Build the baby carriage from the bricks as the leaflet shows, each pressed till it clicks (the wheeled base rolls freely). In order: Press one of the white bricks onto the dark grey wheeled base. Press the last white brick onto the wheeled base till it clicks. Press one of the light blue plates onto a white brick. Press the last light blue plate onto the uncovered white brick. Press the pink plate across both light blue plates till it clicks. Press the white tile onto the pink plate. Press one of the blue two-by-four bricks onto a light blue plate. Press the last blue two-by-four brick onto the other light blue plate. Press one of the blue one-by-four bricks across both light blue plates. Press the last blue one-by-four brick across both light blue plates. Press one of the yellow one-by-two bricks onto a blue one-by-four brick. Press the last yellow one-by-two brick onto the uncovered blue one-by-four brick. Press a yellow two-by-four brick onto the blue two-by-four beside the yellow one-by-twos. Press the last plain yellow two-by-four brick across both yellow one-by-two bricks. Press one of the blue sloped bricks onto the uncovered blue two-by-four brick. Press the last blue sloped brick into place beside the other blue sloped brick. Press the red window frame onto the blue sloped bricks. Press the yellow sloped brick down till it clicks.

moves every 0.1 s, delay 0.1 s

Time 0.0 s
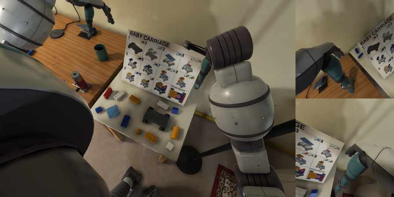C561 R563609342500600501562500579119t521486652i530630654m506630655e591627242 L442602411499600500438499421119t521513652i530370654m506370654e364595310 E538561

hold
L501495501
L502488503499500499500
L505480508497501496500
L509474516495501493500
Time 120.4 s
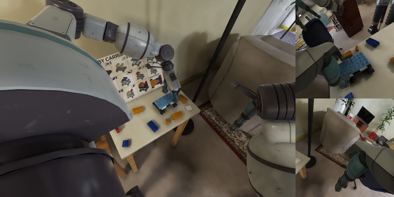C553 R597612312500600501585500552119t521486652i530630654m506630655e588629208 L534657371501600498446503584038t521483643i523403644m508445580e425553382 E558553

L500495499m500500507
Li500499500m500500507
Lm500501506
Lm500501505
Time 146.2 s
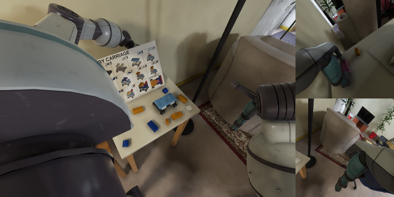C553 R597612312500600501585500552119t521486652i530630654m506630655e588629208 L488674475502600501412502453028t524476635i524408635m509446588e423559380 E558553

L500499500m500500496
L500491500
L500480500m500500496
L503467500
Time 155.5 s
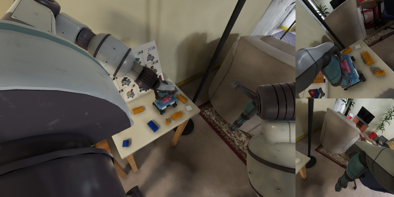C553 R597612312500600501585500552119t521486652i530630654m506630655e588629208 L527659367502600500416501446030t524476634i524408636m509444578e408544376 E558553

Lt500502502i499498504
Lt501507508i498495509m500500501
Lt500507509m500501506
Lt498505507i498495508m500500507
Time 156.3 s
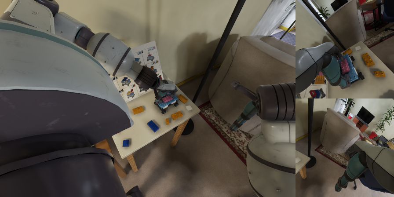C553 R597612312500600501585500552119t521486652i530630654m506630655e589629209 L528657367503600501416503446040t522483643i522399648m509445588e408543376 E558553

L499496501i500499500
L499494501i500501499
L500493500i500502497
L500495500i501504496
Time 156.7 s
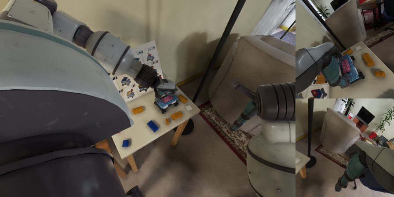C553 R597612312500600501585500552119t521486652i530630654m506630655e588629208 L527655367502600500416502446039t522481642i521398649m509446592e407542375 E558553

Li501504496
L500500500
hold
hold
L499500501500500501500t501497494i501503494
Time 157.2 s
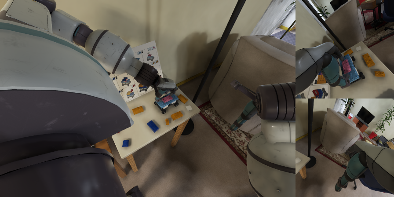C553 R597612312500600501585500552119t521486652i530630654m506630655e588629208 L527654367502600500416501446037t522481642i523403644m509446592e406542375 E558553

L499500503500500502500t502495492i502504492
Lt502496492i502504493
Lt501496496i501504497
Lt500497499i500505499
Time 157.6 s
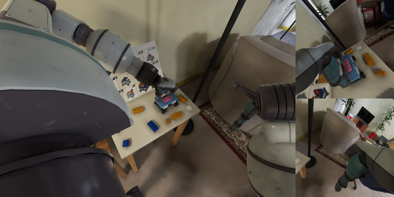C553 R597612312500600501585500552119t521486652i530630654m506630655e588629208 L527654368500600500416500446029t524476634i525407636m509446592e406542375 E558553

Lt500497500
Li501505500
Lt500498500i501505500
Lt500496500i501505500
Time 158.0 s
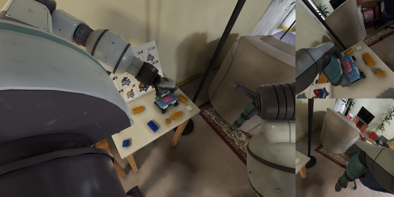C553 R597612312500600501585500552119t521486652i530630654m506630655e588629208 L527654367500600500416500446023t524473634i525413635m509446593e406542375 E558553

Lt500496500i500505500
Lt500496500i500505500
Lt500497500i500505500
Lt500497500i501505500
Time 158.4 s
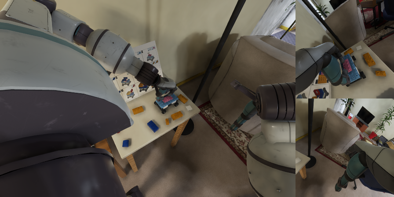C553 R597612312500600501585500552119t521486652i530630654m506630655e588629208 L527654367500600500416500446016t524469634i526420635m509446592e406542375 E558553

Lt500496500i501505500
Lt500496499i501505500
Lt500496499i500505500
Lt500496500i500505500
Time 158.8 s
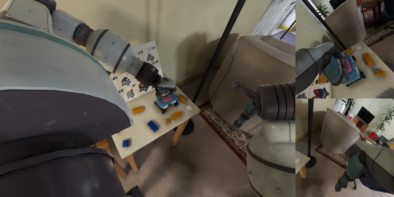C553 R597612312500600501585500552119t521486652i530630654m506630655e588629208 L527654367500600500416500446008t524464633i527426636m509446592e406542375 E558553

Lt500497500i501505500
Lt500496500i501505500
Lt500495500i501505500
Lt500495500
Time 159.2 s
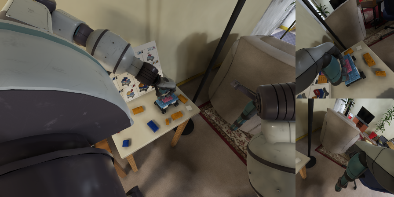C553 R597612312500600501585500552119t521486652i530630654m506630655e588629208 L527654367500600500416500446000t524460633i528432636m509446593e406542375 E558553

L501500501t500495500i500502500
L505501504t500495500
L509502506t500495500
L507505504t500495500
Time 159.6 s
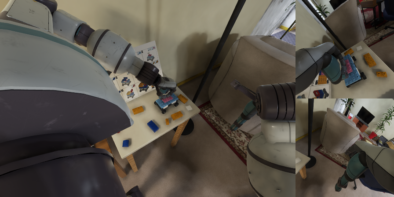C553 R597612312500600501585500552119t521486652i530630654m506630655e589629208 L528654369500600500416500446000t524454634i528435636m509446592e407542375 E558553

L503508502t500500499
L500509500t500498498i500503498m500500499
L500506500m500500496
L500505500t501496498i501504498
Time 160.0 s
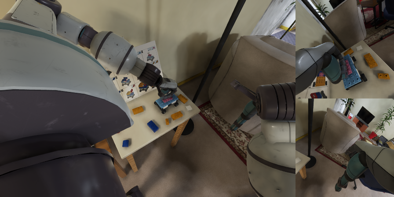C553 R597612312500600501585500552119t521486652i530630654m506630655e588629208 L529657369500600500416500446000t524452633i528435635m509446592e409545376 E558553

L500505500t500498499i500502499m500500496
L500507500m500500496
L500508500
L499510500t501494497i501505497
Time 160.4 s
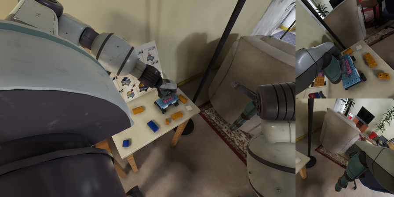C553 R597612312500600501585500552119t521486652i530630654m506630655e589629208 L530659369500600500416500446000t524452632i528436634m509445586e410546377 E558553

L499513500t502489495i502510495m500500498
L499515501t502487494i502511494m500500497
L499516500m500500496
Lm500500496
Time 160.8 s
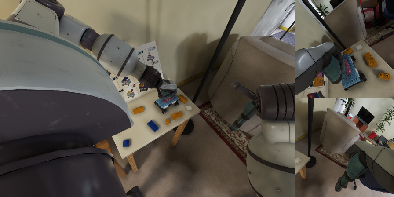C553 R597612312500600501585500552119t521486652i530630654m506630655e589629209 L530660370501600500416501446000t524451631i529437632m509445583e411546377 E558553

Lm500499497
Lm500499498
hold
Lm500500499
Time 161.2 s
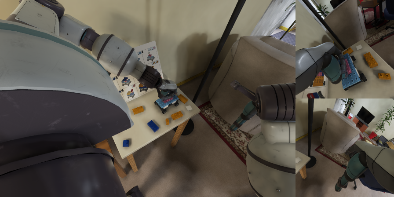C553 R597612312500600501585500552119t521486652i530630654m506630655e589630209 L530660370501600500416501446000t524451631i530437632m509444580e411546377 E558553

hold
hold
L499516499
L499517499
L498518498t502488496
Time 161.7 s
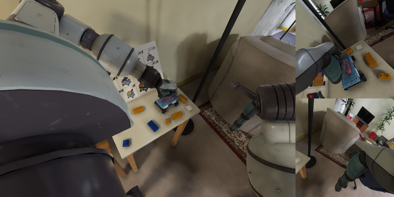C553 R597612312500600501585500552119t521486652i530630654m506630655e589629209 L530660370501600500416501446000t524451631i530437632m509445579e411546377 E558553

hold
L498518498500501502500
hold
hold
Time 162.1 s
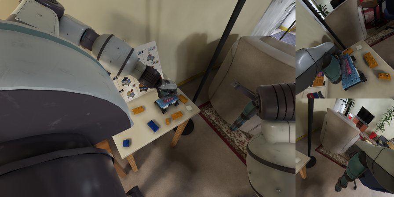C553 R597612312500600501585499552119t521486652i530630654m506630655e589630209 L530660370502600500416501446000t524451630i530437632m509445579e411546377 E558553

hold
hold
L499513499
L499509498
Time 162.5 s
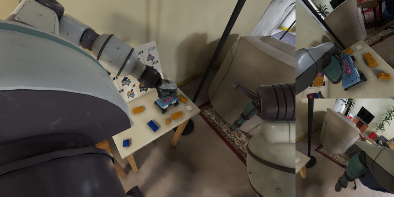C553 R597612312500600501585499552119t521486652i530630654m506630655e589630209 L530660370502600500416501446000t524451630i530437632m509445579e411546377 E558553

L499505499
L499502499
hold
hold
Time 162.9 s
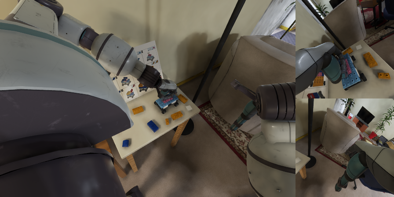C553 R597612312500600501585500552119t521486652i530630654m506630655e588629208 L530659369501600500416500446000t524450632i530437633m509445579e410546376 E558553

Lt502488494
hold
hold
L500495499
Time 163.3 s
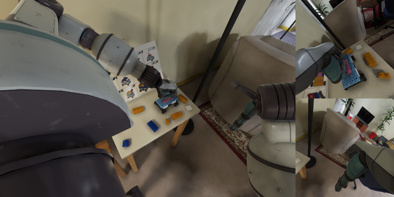C553 R597612312500600501585499552119t521486652i530630654m506630655e589629209 L530659369500600500416500446000t524450632i530437633m509445579e410546377 E558553

L502487499t501496498i500504498m500500503
L514483497501502500500t501509502i498489501m500502508
L528486494501505499500t500519501i497482501m500501509
L541496491500507499500t500518501i497482501m500500508
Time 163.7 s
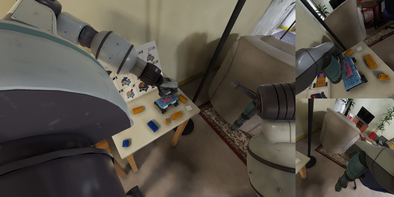C553 R597612312500600501585499552119t521486652i530630654m506630655e589629208 L532655369500600501415500447000t524452632i529435634m509445582e410545376 E558553

L548508490500508499500t499513500i497485501m499499507
L551517490501508498500
L548521490501508498500
L541526491501507498500m500500501e539528506
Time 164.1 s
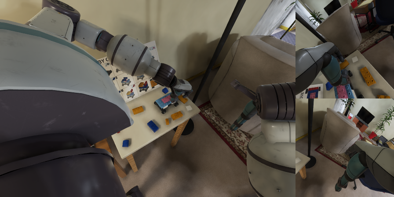C553 R597612312500600501585500552119t521486652i530630654m506630655e588629208 L551657365502600501410502457020t524470633i525414635m508445592e423556381 E558553

L534529492501507498500e534524504
L522527495501505498500
L510522498
L502512500
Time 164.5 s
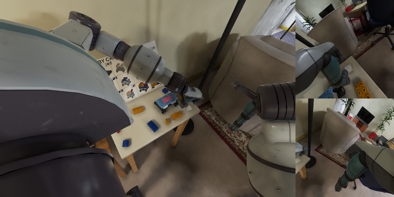C553 R597612312500600501585500552119t521486652i530630654m506630655e588629208 L565668362504600502406504466022t524471633i525412635m508445593e437566383 E558553

hold
hold
hold
L498503500
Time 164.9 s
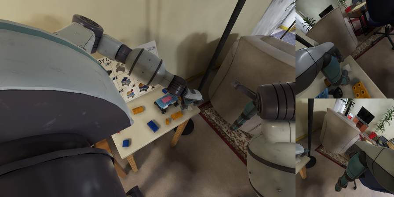C553 R597612312500600501585500552119t521486652i530630654m506630655e589629208 L566671362505600502406505466022t524471633i525412635m508445593e439568382 E558553

L496505501500501500500
L497510501
L499513500
L500513499
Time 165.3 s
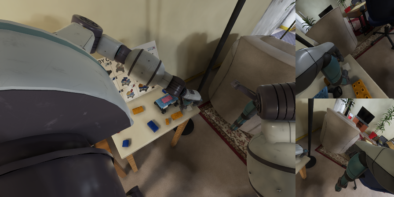C553 R597612312500600501585500552119t521486652i530630654m506630655e588629208 L565672362505600502406505467022t524471633i525412635m508445593e438569382 E558553

L500508500
L500504500
Lt501500500
hold
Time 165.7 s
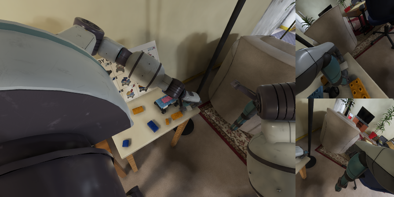C553 R597612312500600501585500552119t521486652i530630654m506630655e588629208 L565676362505600502406505467022t524471633i525412635m508445593e439571382 E558553

hold
L500500500t500499501i500502500
L500498500t500496501i500505500
hold
Lt500496500i500505500
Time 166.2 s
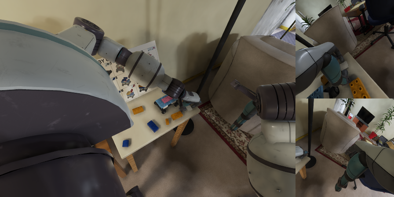C553 R597612312500600501585500552119t521486652i530630654m506630655e588629208 L565676362505600502406505467019t524470633i525415635m508445593e439570382 E558553

Li501505500
Lt500498500i501505500
Lt501500500i500502500
Lt500500499i500502499m500500499
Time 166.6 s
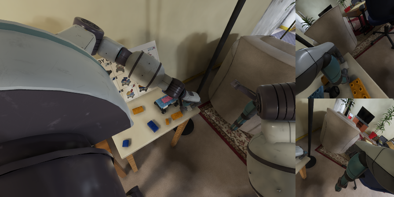C553 R597612312500600501585500552119t521486652i530630654m506630655e588629208 L565675362505600502406505467013t524466634i526420636m508445593e439570382 E558553

Lt501497498i501504498m500501496
Lt500495498i501506497
L500499500m500500496
L500492500500501500500t500493498i501508497m500500496
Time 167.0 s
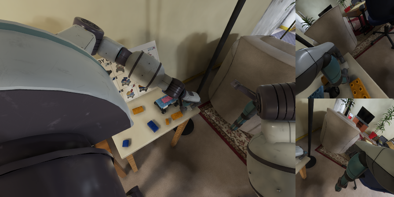C553 R597612312500600501585500552119t521486652i530630654m506630655e588629208 L565675362505600502406505467013t525466633i526420636m508446590e438570382 E558553

L499484500500503500500m501500496
L496478501500509500500m501500496
L492477501500515500500
L490477502499519500500m500500496
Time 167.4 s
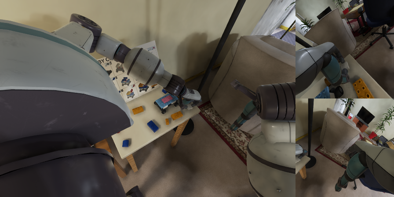C553 R597612312500600501585500552119t521486652i530630654m506630655e588629208 L564670362505600502404505472013t524466634i526421636m509446585e436566382 E558553

L487480501499520500500
L485482502499520500500m500500496
L483483502499520501500
L483485503499519500500m500499498e491475501
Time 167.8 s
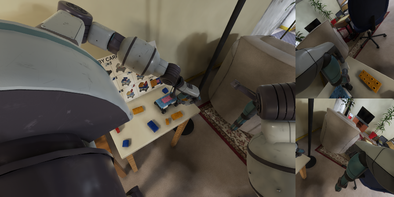C553 R597612312500600501585500552119t521486652i530630654m506630655e588629208 L559661362505600500400505500013t524466634i526421636m509446581e430556383 E558553

L482487503499518500500
L482488503500518500500
L480489502500518501500
L479491502499519501500
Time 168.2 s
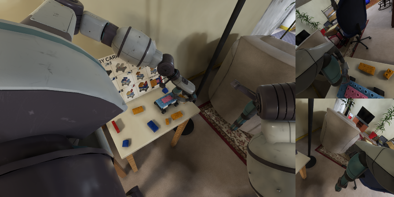C553 R597612312500600501585500552119t521486652i530630654m506630655e588629208 L551655364506600499404506526013t524466634i526421636m509445579e425548383 E558553

L478492502499520501500
L478494502499520501500
L477494503499520501500
L477497503499520501500
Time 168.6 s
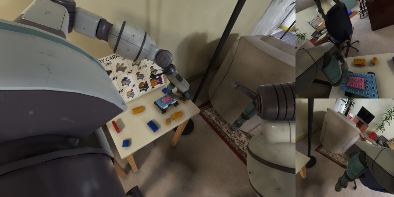C553 R597612312500600501585500552119t521486652i530630654m506630655e588629208 L543651364505600498414505551013t524466634i526421636m509445579e420546381 E558553

L477499502499520501500
L477503502500519501500
L478506503500519501500
L483511502500516501500
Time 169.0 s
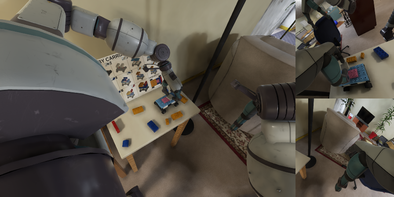C553 R597612312500600501585500552119t521486652i530630654m506630655e588629208 L533651365504600496432505573013t524466634i526421636m509445579e418545380 E558553

L489516502500511501500
L494513501500506501500
L498506500
hold
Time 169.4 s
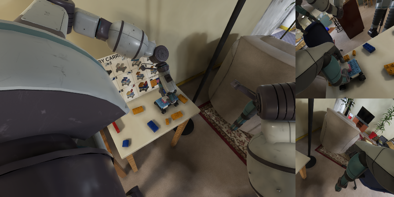C553 R597612312500600501585500552119t521486652i530630654m506630655e588629208 L528656366503600496445505584013t524466634i526421636m509445579e420547381 E558553

hold
L500502500500499501500
L500504501500499502500
L500505501
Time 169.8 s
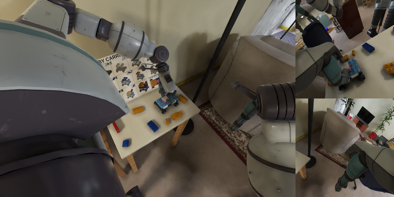C553 R597612312500600501585500552119t521486652i530630654m506630655e588629208 L528656366502600496445505584013t524466634i526421636m509445579e420547381 E558553

hold
L500501500
hold
hold
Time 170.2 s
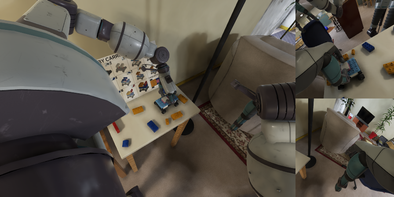C553 R597612312500600501585500552119t521486652i530630654m506630655e588629208 L527657366501600496445504583013t524466634i526421636m509445579e421548381 E558553

hold
hold
L500501501500500501500
hold
L500502501500500501500
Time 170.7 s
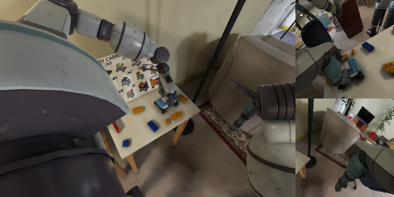C553 R597612312500600501585500552119t521486652i530630654m506630655e588629208 L527658366500600496445503583013t524466634i526421636m509445579e421548381 E558553

L500502500
L500502499
L501502498
L501502499
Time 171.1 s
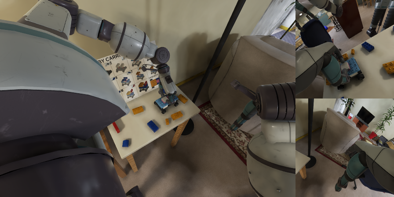C553 R597612312500600501585500552119t521486652i530630654m506630655e588629208 L527658366499600496445503583013t524466634i526421635m509445579e422548381 E558553

L501502499
L500505500
L500508500
L500510500
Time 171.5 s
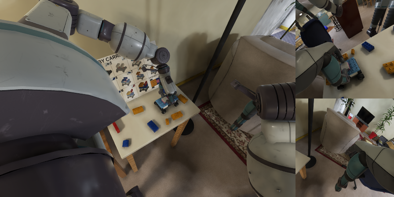C553 R597612312500600501585500552119t521486652i530630654m506630655e589629208 L528659366499600496445503583013t524466634i526421635m509445579e422548382 E558553

L500510500e506500502
L500511500
L500511500
hold
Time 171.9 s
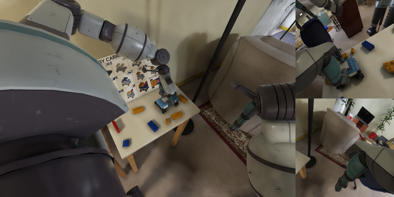C553 R597612312500600501585500552119t521486652i530630654m506630655e589629209 L528660367500600496445503583013t524465632i526420635m509445579e424548382 E558553

Lt500495500i501507498m500499500
Lt500498500i501505499m500500502
Lm500500504
hold
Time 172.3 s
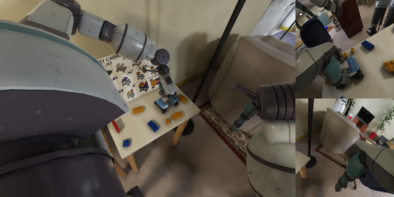C553 R597612312500600501585500552119t521486652i530630654m506630655e589629209 L528661367500600496445503583013t524465632i526420635m509445580e424548382 E558553

L500507499m500500504
L500505499
L500503499
L500502499
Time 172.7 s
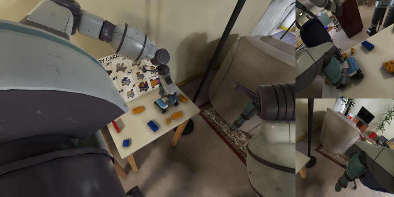C553 R597612312500600501585500552119t521486652i530630654m506630655e589629208 L528660367499600496445503583012t524465632i526420635m509445584e424548382 E558553

L500502499
hold
hold
hold
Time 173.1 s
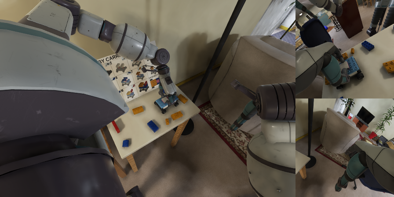C553 R597612312500600501585500552119t521486652i530630654m506630655e589629208 L528660366499600496445503583013t524465633i526420635m509445585e423548382 E558553

hold
Li500504499
Lt500499500i500501500
Lt500501500i500499500
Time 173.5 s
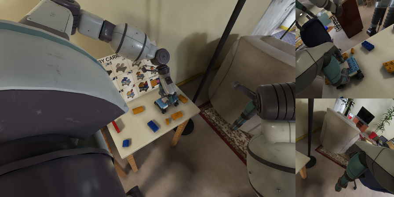C553 R597612312500600501585500552119t521486652i530630654m506630655e589629208 L528660366499600496445503583013t524465633i526420635m509445585e423548382 E558553

hold
Lt500502500i500499500
L500502499i500499500
Lt500504501i500497500
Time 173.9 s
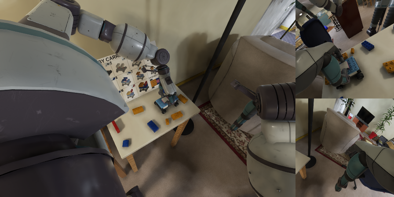C553 R597612312500600501585500552119t521486652i530630654m506630655e588629208 L528660366499600496445503583015t524467632i526418635m509445585e423548382 E558553

Lt500504500i500496500
hold
Lt500500499
L500500500t500498500
L500496500i499499500
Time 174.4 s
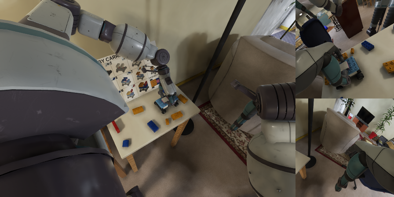C553 R597612312500600501585500552119t521486652i530630654m506630655e588629208 L528661366499600496445503583021t524471632i526415635m509445585e423548382 E558553

L500491500
L500486500m500500503
L500484500m500501505
L500485500t500500501m499501506
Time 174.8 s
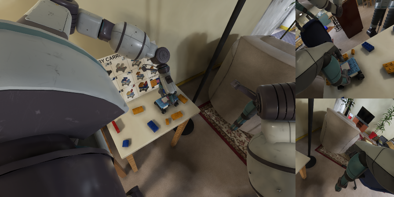C553 R597612312500600501585500552119t521486652i530630654m506630655e588629208 L528657366499600496445503583019t524469632i525414635m509445585e422547381 E558553

L500489500m499500505
L500494500
hold
hold
